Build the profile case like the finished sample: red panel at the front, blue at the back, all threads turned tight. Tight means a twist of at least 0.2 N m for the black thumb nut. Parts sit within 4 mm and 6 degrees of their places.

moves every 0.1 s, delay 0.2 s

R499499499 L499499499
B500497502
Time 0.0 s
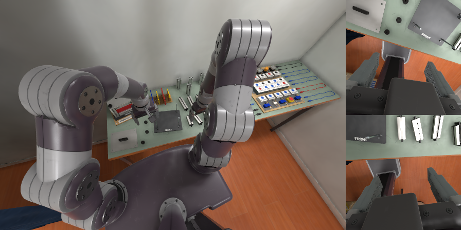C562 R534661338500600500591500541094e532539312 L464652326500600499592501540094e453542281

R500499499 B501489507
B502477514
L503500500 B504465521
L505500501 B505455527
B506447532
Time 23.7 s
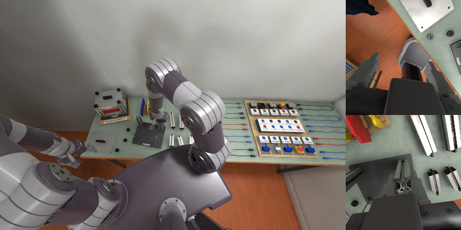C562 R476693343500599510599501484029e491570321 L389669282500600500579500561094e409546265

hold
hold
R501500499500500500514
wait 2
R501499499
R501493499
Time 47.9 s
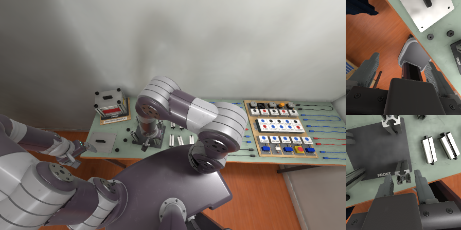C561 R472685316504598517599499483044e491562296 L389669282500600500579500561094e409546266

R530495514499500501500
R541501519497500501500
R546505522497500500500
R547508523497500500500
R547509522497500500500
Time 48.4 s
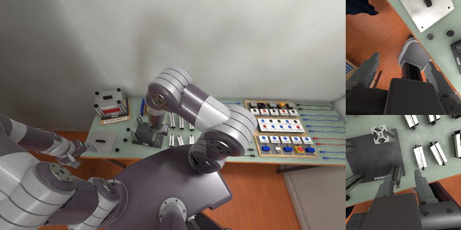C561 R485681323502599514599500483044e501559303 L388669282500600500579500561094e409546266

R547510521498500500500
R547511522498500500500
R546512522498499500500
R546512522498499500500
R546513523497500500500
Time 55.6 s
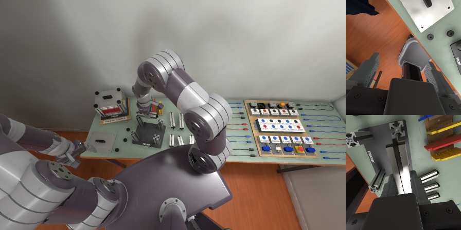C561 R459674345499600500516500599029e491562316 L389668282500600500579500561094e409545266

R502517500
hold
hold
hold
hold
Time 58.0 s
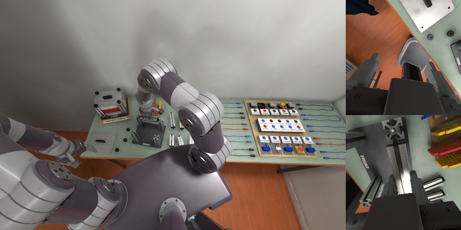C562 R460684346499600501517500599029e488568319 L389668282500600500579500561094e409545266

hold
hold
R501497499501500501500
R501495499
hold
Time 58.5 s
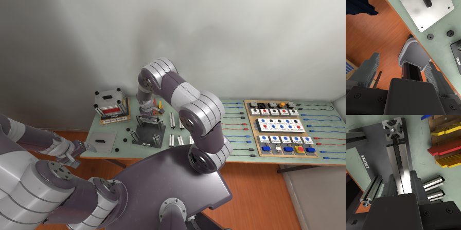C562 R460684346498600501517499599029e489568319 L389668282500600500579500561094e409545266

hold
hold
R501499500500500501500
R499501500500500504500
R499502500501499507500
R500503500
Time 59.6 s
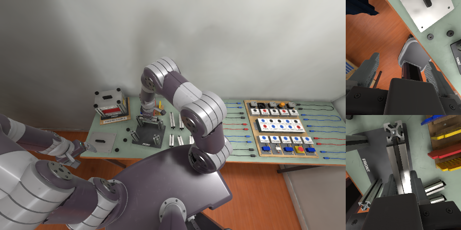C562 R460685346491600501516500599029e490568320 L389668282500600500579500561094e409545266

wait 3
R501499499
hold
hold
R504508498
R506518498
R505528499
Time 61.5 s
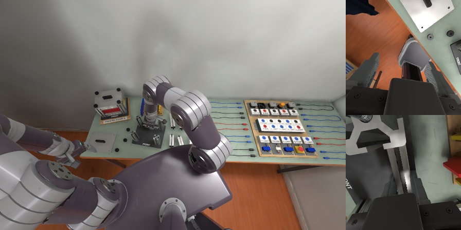C562 R460712345491600501516500599029e485591325 L389668282500600500579500561094e409545266

hold
R502499500500500500515
hold
hold
hold
R501498499
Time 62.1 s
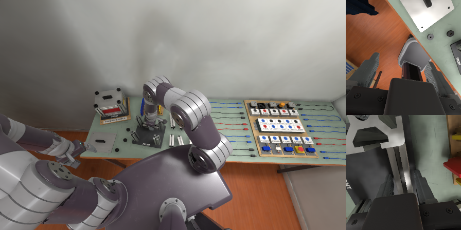C562 R460712346491600501516500599044e485591326 L389668282500600500579500561094e409545266

R500488499
R500476500
R500462500
R501452499
R503447500500502500500
R507448501499506500503
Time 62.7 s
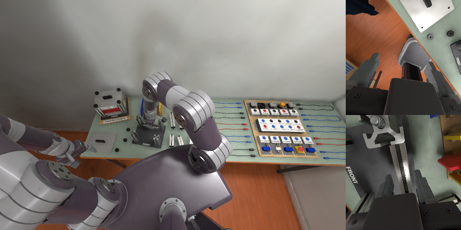C562 R460700346491600502516500599044e487578323 L389668282500600500579500561094e409545266

R520456501498513499500
R534464503498520498500
R545477504497524498500
R552489504497525498500
R554499504497525498500
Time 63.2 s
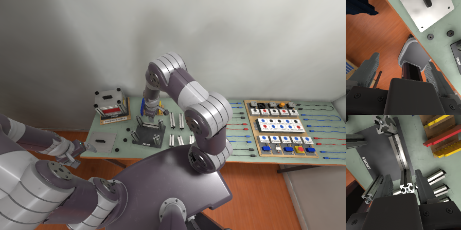C562 R470677347492600502537501593047e499560319 L389668282500600500579500561094e409545266

R554504504498525498500
R554509504498525498500
R553513504499525497500
R552517503499525497500
R551521503499525497500
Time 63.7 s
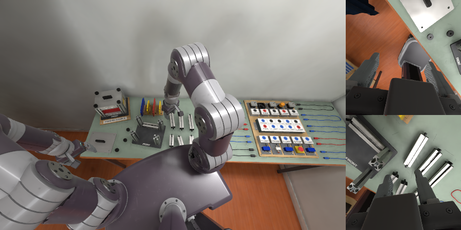C562 R497679350494600500574504567047e513559324 L388668282500600500579500561094e408545266

R549525503499526497500
R546529503499526498500
R541533503500524498500
R534536502500523497500
R522532500500516498500
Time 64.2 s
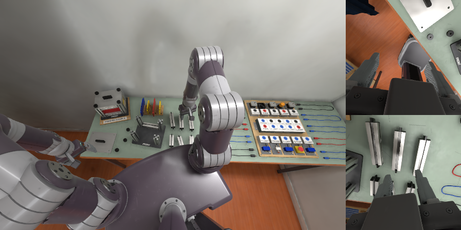C562 R522692353498600500596502527047e527570333 L388668282500600500579500561094e408545266

R512525499500509499500
R505514499501504499500
hold
hold
hold
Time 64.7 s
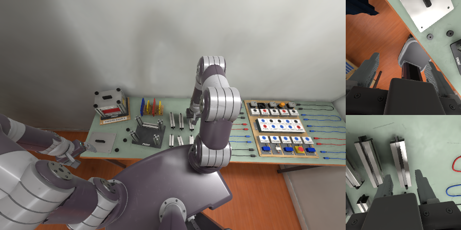C562 R530704353500600500600500507047e531579338 L388668282500600500579500561094e408545266

R500511499
R500522499
R500526499
R501522499500500500500
R501513498e500514499 Le499500500
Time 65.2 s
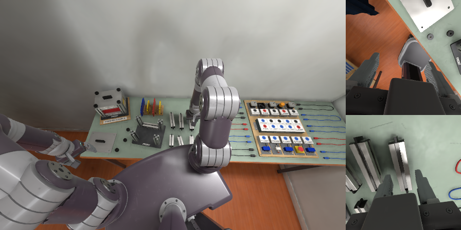C562 R530711353500600500600500507047e530586341 L388668282500600500579500561094e408545266

hold
hold
R500499499500500500473
hold
hold
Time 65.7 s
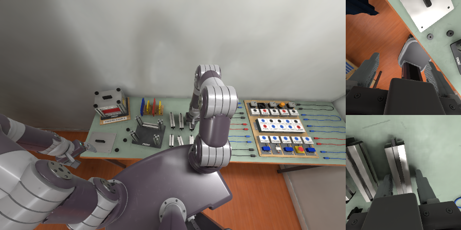C562 R530715353500600500600500507046e531590341 L388668282500600500579500561094e408545266

hold
hold
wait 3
R499500499
hold
hold
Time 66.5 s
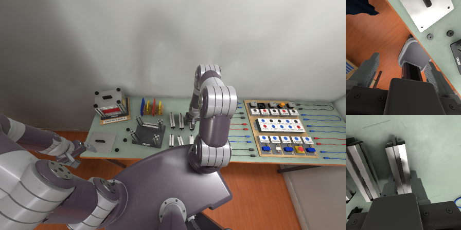C562 R530715353500600500600500507029e530590341 L388668282500600500579500561094e408545266

hold
R500487499
R498474499500498500500
R490461496500491500500
R481454491500484500500
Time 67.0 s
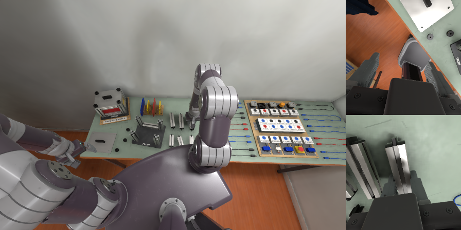C562 R529710353500600500600500508029e530585339 L388668282500600500579500561094e408545266

R474453487500481500500
R468456485499480500500
R464461484499479500500
R462464483499479501500
R460466481499479501500
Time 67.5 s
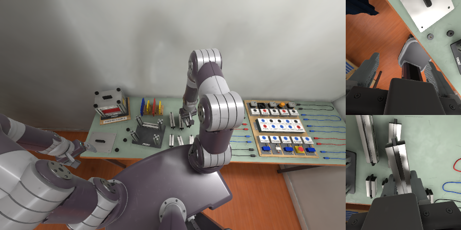C562 R515688347501600500592499540029e519564328 L388668282500600500579500561094e408545266

R458468481500479501500
R456471480500479501500
R455474479499479501500
R454477478499479501500
R452480478499479501500
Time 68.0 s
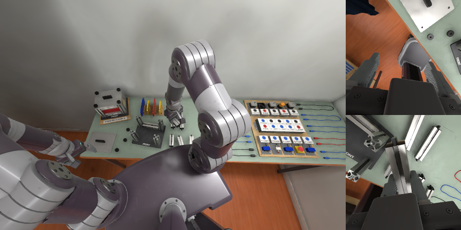C562 R495673337501600501573499568029e510553315 L388668282500600500579500561094e408545266

R450484478499479501500
R450489477499479501500
R450499477499479501500
R452509478499479501500
R462525482499480501500
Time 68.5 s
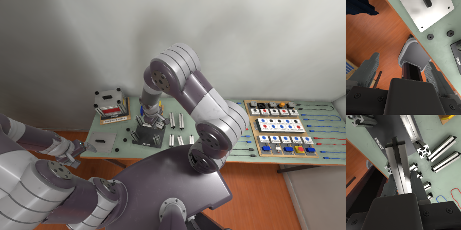C561 R468665324501600501539499592029e496549302 L388668282500600500579500561094e408545266

R474536488500483501500
R487535493500489501500
R496526497
R500514499
hold
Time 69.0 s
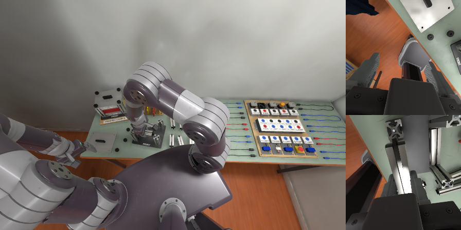C562 R456680318501600500516500599029e483561303 L389668282500600500579500561094e409545266

hold
hold
hold
R501501499
R502503499500500501500
R502504499
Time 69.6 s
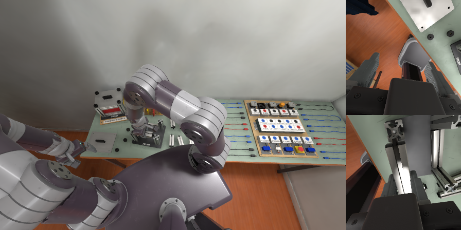C562 R455682319501600500516500599029e482562304 L389668282500600500579500561094e409545266

R502504499
R501504499
R501504499
R501504500
R501504500
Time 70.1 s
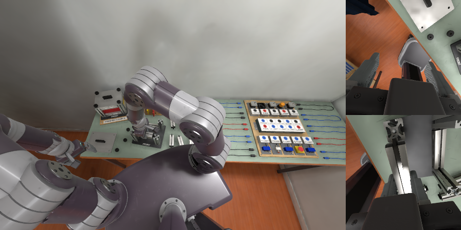C562 R455685318500600500516500599029e481564305 L389668282500600500579500561094e409545266

R501502499
hold
hold
hold
hold
hold
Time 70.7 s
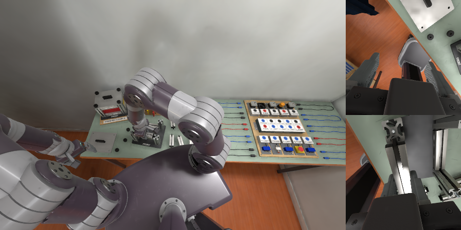C562 R455686318500600500516500599029e481565305 L389668282500600500579500561094e409545266

R502499500
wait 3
R501507499
R501518499
R502529499
R502535500
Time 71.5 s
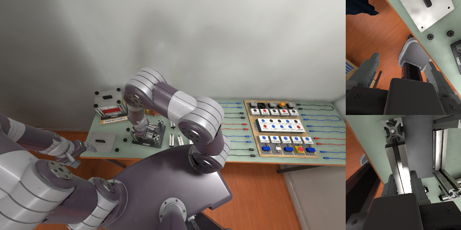C561 R455688318500600500516500599029e479569306 L389668282500600500579500561094e408545266

R502538500
R501536499
R501529499
R501520499
R502512500
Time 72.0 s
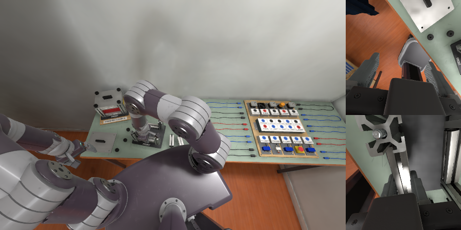C562 R456707318500600500516500599029e473585309 L389668282500600500579500561094e409545266

R502506500
R501502500
hold
hold
R501499499500500500515
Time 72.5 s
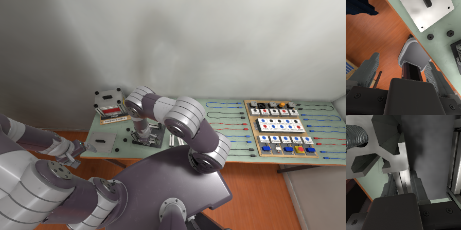C562 R456713319500600500516500599029e472588310 L389668282500600500579500561094e409545266

hold
hold
hold
R501498500
R501490500
R501480500
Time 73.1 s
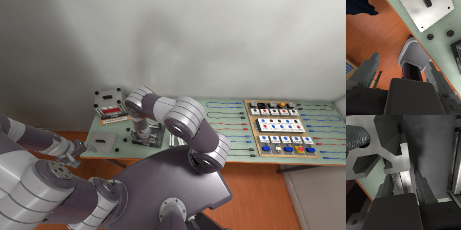C562 R456712318500600500516500599044e472588310 L389668282500600500579500561094e409545266

R501468499
R501459499
R500453500
R501451500
R501451499
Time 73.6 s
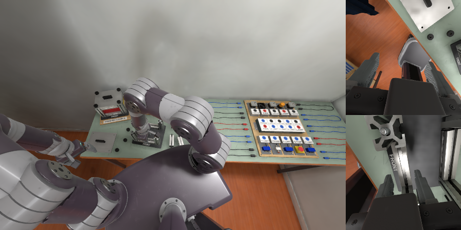C562 R455695319500600500516500599044e477573307 L389668282500600500579500561094e409545266

R501452499
R501459499
R501468500
R501481500
hold
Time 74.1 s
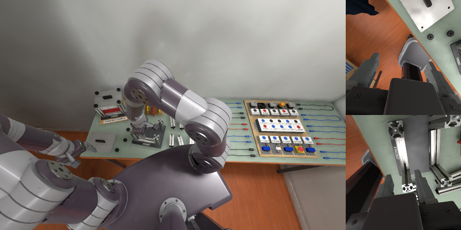C561 R456673318500600500516500599044e487556301 L388668282500600500579500561094e408545266

hold
hold
B501504498
B504516491
B507531483
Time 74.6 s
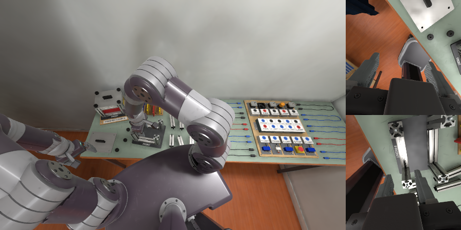C562 R455671318500600500516500599044e487555301 L388668282500600500579500561094e408545266

B510543476
B512548474
B512547474
B509538479
R505499501 B505523487
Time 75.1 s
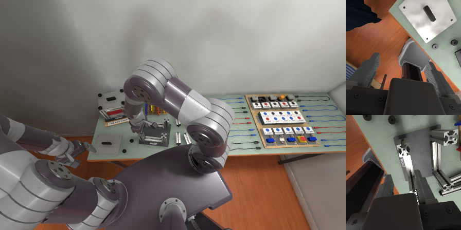C561 R456671319501600500516500599044e489555302 L389669282500600500579500561094e410545267

hold
hold
hold
hold
hold
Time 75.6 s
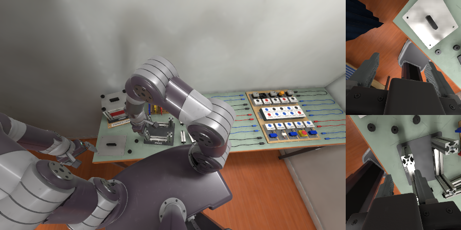C562 R456671319500600500516500599044e486554301 L389668282500600500579501561094e408545266

hold
hold
hold
hold
hold
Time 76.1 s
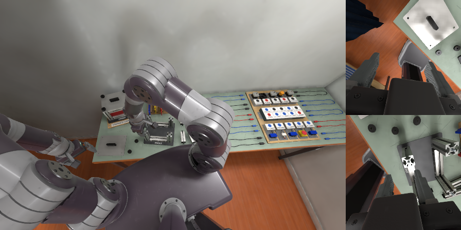C561 R456671319500600500516500599044e488555301 L389668282500600500579500561094e409545266

R512498503500501500500
R526497506500503500500
R539501509500507500500
R548505510500511500503
R553508509500513500500
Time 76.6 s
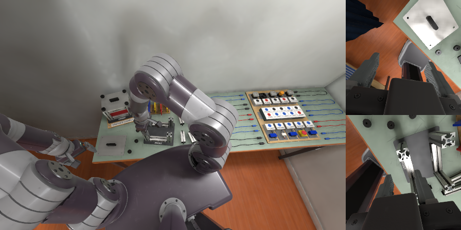C561 R465671321500600500521500598044e493553303 L389668282500600500579500561094e409545266

R553509507501513500500
R553511506501513499500
R552511505500512499500
R553512503500512499500
R553512502501513499500
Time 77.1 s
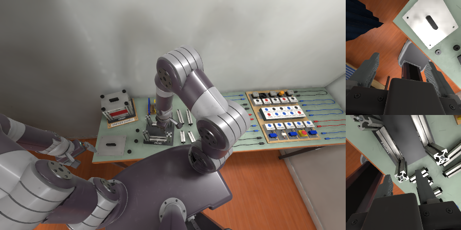C561 R491676326499600500543501590047e504553310 L388668282500600500579500561094e408545266

R553513501501513499500e532510510 Le499500500
R553513500500513499500e537512506 Le499500500
R552513499500513500500e539512507
R551512498500513500500e540512504 Le499500500
R550512498500512500500
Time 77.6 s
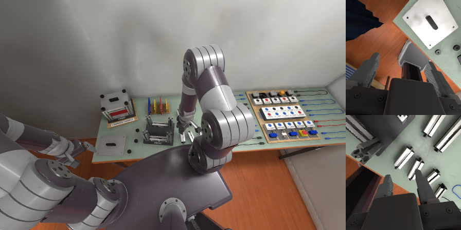C561 R519683327500600500563500578047e521557319 L388667282500600500579500561094e408545266

R551512499500512500500
R551513498500513499500
R551514497500513499500
R550514496500513499500
R550515495500512499500
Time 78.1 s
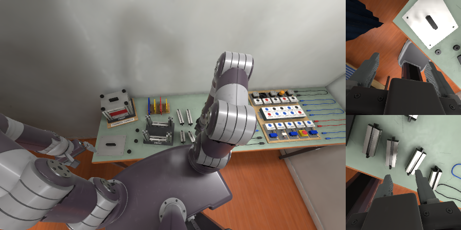C562 R545691326499600500579501562047e545565320 L388667282500600500579500561094e408544266

R549517494500513498500
R546519493500512498500
R536518494500508499500
R524516496500504499500
R512509499
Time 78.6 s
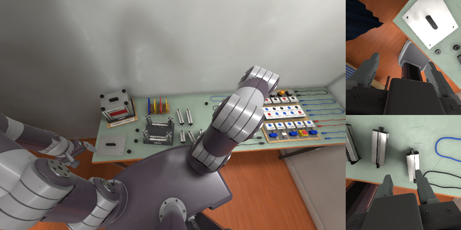C562 R566700323499600500589501546047e561573317 L388667282500600500579500561094e408544266

R505502500
hold
hold
hold
hold
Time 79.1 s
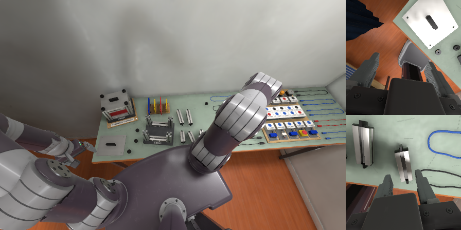C561 R571704322500600500590500544047e566578315 L388667282500600500579500561094e408544266

R500500500
hold
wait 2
R501510500501501500500
R503521500
R503526500
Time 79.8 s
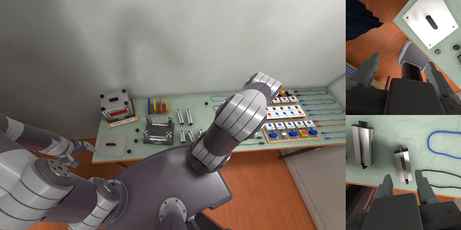C562 R571704322500600500590500544047e566579315 L388667282500600500579500561094e408544266

R501523500
R500513500
hold
hold
R500499499500500500473
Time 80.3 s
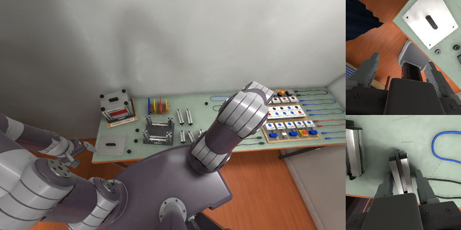C562 R572715322500600500590500543047e567589315 L388667282500600500579500561094e407544266

hold
hold
hold
hold
hold
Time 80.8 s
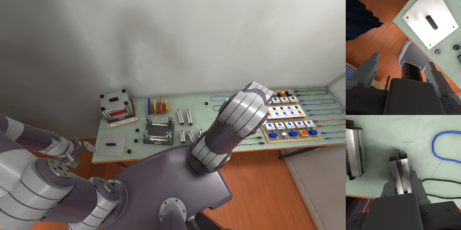C562 R572715322500600500590500543029e567588315 L388667282500600500579500561094e408544266

R498489500
R495478502
R484471505500502500500
R471469508500504500500
R462469510500505500500
R457470510500505501500
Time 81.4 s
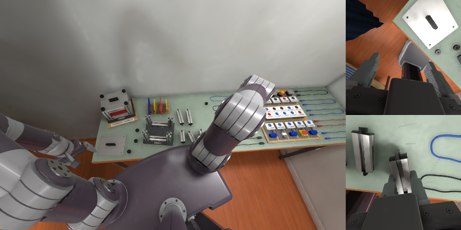C562 R567706324500600500591499541029e563581316 L388667282500600500579500561094e407544266

R455473509500506501500
R454475509500506501500
R454476508500506500500e465476518 Le499500500
R454477507500506500500e464478510
R453479506499506500500e462480499
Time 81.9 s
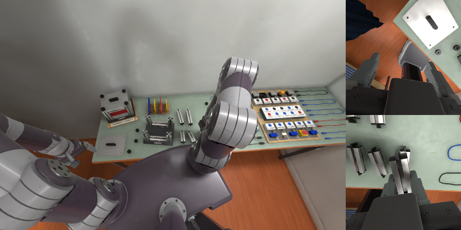C562 R544690330500600501595499532029e544566318 L388667282500600500579500561094e408544266

R452479507499506500500e462483486
R451477508500506500500e465484482
R450478507500506501500e469487483
R450480506500506502500e471487490 Le501500500
R450481505500506501500
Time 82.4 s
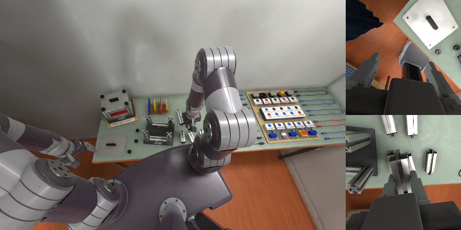C561 R517679335501600501598499520029e521555315 L388668282500600500579500561094e408545267

R449482505500506501500
R448483504500506501500
R448485502499506502500
R448487501499506502500
R447490500500506501500
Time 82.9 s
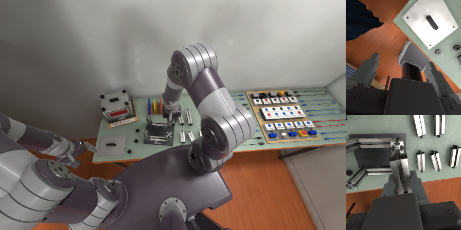C562 R490670336501600501600499509029e508551310 L389669282500600500579500561094e408545266

R446493499500506501500
R446500497500506501500
R449508496500506501500
R459522496500505501500
R471532496500504501500
